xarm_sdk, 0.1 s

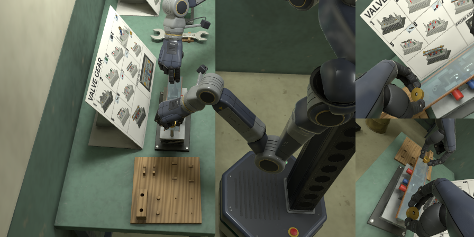R 474 -94 141, 0 0 -100, 9 100 0, 20, tips 16 29 124, 23 63 125, 6 65 125, -10 41 57, -21 41 52. L 476 102 140, -1 0 -100, -100 5 1, 21, tips 16 -28 124, 23 -64 125, 6 -64 125, -10 -42 57, -22 -42 51. Base. Camera 417 814 1217, 3 -56 -83, -100 -5 0
right.set_servo_cartesian([473.9, -93.7, 140.5, -179.7, -0.2, 175.0])
right.set_gripper_position(177)
right.move_thumb(15.7, 28.7, 124.4)
right.move_index(23.1, 62.8, 125.1)
right.move_middle(6.2, 64.7, 125.3)
right.move_ring(-9.5, 41.2, 57.0)
right.move_little(-21.4, 40.6, 51.7)
left.set_servo_cartesian([476.4, 102.2, 139.7, 179.3, -0.2, -93.1])
left.set_gripper_position(182)
left.move_thumb(15.7, -28.3, 124.3)
left.move_index(23.1, -64.2, 124.7)
left.move_middle(6.2, -63.5, 124.8)
left.move_ring(-10.3, -42.3, 56.5)
left.move_little(-21.8, -41.5, 51.4)
base.move(0.0, 0.0, 0.0)

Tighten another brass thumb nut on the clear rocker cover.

right.set_servo_cartesian([476.0, -93.3, 140.1, -180.1, 0.2, 154.4])
right.set_gripper_position(44)
right.move_thumb(15.6, 35.2, 122.9)
right.move_index(23.1, 60.8, 124.3)
right.move_middle(5.9, 60.3, 123.5)
right.move_ring(-10.0, 41.6, 56.5)
right.move_little(-21.0, 40.4, 51.9)
left.set_servo_cartesian([477.8, 101.6, 139.4, 179.9, -0.6, -114.0])
left.set_gripper_position(45)
left.move_thumb(15.8, -45.1, 119.3)
left.move_index(22.3, -58.3, 122.6)
left.move_middle(6.2, -56.5, 121.8)
left.move_ring(-10.6, -42.5, 56.4)
left.move_little(-21.2, -40.8, 51.7)
base.move(0.1, -0.1, 0.0)
